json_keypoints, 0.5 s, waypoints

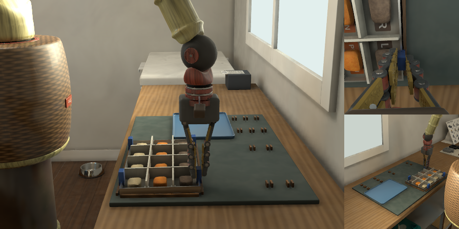R 593 -287 62, -1 -1 -100, 100 5 -1, 12. Camera 582 -1284 487, -5 96 -28, 100 5 -2
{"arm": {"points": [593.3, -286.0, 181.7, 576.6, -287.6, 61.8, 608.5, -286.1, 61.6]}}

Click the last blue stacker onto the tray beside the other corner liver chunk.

{"arm": {"points": [592.9, -287.0, 184.8, 581.5, -287.8, 64.9, 601.6, -286.9, 64.7]}}
